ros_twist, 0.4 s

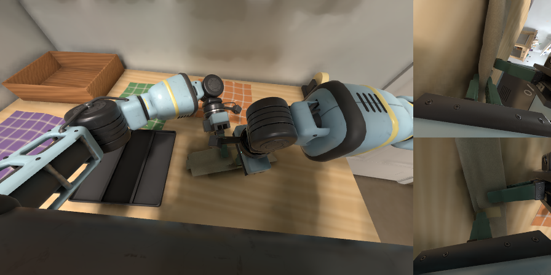R 407 -75 37, 17 4 -98, 94 29 17, 0. L 436 -27 22, -79 -28 -55, -52 -19 83, 15. Base. Head 5 55. Camera 207 6 431, 57 5 -82, 9 -100 0

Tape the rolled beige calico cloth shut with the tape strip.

right_twist: {linear: {x: -0.005, y: -0.002, z: -0.001}, angular: {x: 0.00, y: 0.03, z: 0.00}}
right_gripper: {position: 0.000}
left_twist: {linear: {x: 0.000, y: 0.000, z: 0.000}, angular: {x: 0.00, y: 0.00, z: 0.00}}
left_gripper: {position: 0.011}
cmd_vel: {linear: {x: 0.000, y: 0.000}, angular: {z: 0.000}}
head: {pan: 0.00, tilt: 0.00}
